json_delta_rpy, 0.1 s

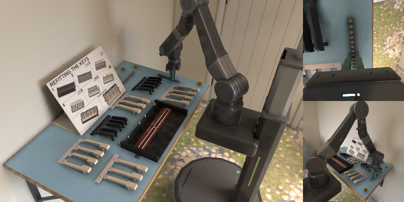R 455 -247 17, 0 0 -100, -6 -100 0, 13. Base. Camera -75 1109 1004, 35 -70 -63, -89 -45 1

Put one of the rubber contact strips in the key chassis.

{"arm": {"position": {"x": -0.1, "y": -0.1, "z": 4.5}, "grip": 0.00}}
